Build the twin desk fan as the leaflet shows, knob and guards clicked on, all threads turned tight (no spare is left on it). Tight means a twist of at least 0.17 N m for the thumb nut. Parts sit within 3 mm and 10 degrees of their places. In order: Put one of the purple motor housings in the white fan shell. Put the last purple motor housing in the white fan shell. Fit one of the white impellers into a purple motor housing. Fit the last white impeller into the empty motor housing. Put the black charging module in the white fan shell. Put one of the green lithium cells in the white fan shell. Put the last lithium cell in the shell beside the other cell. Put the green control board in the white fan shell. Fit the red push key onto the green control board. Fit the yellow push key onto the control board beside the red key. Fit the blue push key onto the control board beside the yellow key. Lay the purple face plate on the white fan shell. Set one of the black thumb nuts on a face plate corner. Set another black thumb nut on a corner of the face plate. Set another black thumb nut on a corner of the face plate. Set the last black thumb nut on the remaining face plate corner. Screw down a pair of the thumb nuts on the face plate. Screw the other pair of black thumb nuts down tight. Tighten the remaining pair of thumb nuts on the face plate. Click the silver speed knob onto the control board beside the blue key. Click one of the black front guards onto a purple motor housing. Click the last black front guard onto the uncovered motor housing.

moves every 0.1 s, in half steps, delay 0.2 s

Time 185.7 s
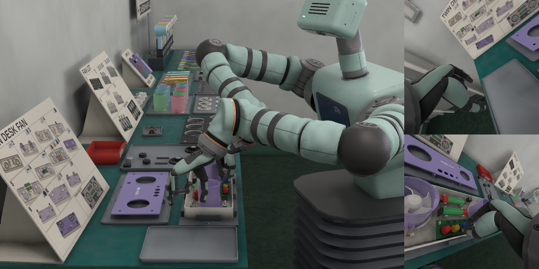C517 R510644610500600500432500574002t514528604i514548605m505537556e503568653 L487625530500600500598500522036t513494604i513427605m505464562e566583485

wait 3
R502498505497500496500
R503500508496500494500
R503504508
R502510505
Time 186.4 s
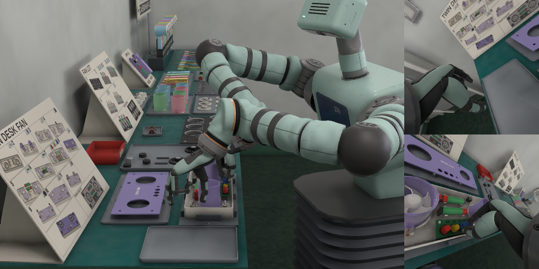C517 R510644610501600499432502574002t514528604i514548605m505537556e502569655 L487625530500600500598500522036t513494604i513427605m505464562e566583485

R501510503
R502506501
R502502501
hold
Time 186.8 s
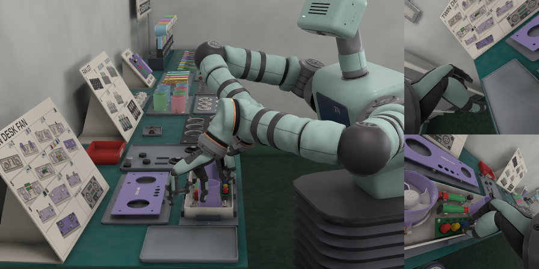C517 R511647611502600499432503574002t514528604i514548605m505537556e502571655 L487625530500600500598500522036t513494604i513427605m505464562e566583485

R501498503498500499500t499505498
hold
hold
hold
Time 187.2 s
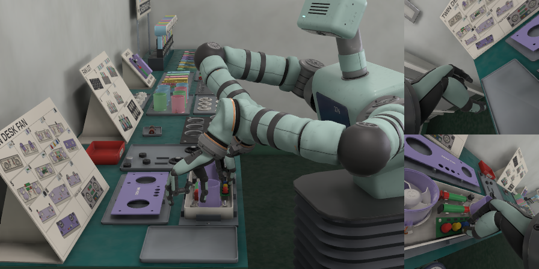C517 R510647611503600498433503574002t513528604i514548605m505537556e502571656 L487625530500600500598500522036t513494604i513427605m505464562e566583485

Rt500503499i501497499
Rt501500500i500499500
Rt500499500i500501500
Rt500498500i500502500
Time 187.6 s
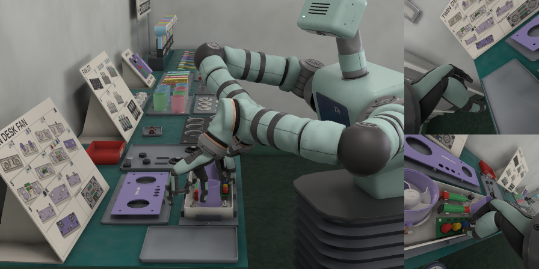C517 R510647611503600498433503574002t513528604i514548606m505537556e502571656 L487625530500600500598500522036t513494604i513427605m505464562e566583485

Rt500497500i500503500
Ri499503500
Rt499496500i499503500
Ri499504500
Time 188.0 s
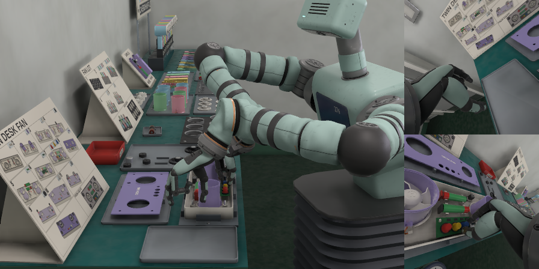C517 R510647611503600498433503574003t514527604i514549605m505537556e502571656 L487625530500600500598500522036t513494604i513427605m505464562e566583485

Rt499496500
Rt499496501i499504501
Rt499495501i499504501
Ri499505501
